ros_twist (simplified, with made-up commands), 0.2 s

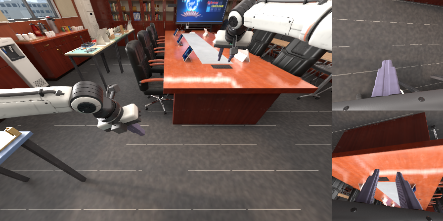R 762 -366 352, 61 -33 -72, 46 89 -1, 40. L 450 79 157, 26 -33 -91, 1 -94 34, 0. Base. Head -4 42. Camera 153 -6 547, 74 -5 -67, -7 -100 0

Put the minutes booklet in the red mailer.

right_twist: {linear: {x: 0.000, y: 0.000, z: 0.000}, angular: {x: 0.00, y: 0.00, z: 0.00}}
right_gripper: {position: 0.040}
left_twist: {linear: {x: 0.000, y: 0.000, z: 0.000}, angular: {x: 0.00, y: 0.00, z: 0.00}}
left_gripper: {position: 0.000}
cmd_vel: {linear: {x: -0.054, y: 0.000}, angular: {z: -0.01}}
head: {pan: 0.00, tilt: 0.00}
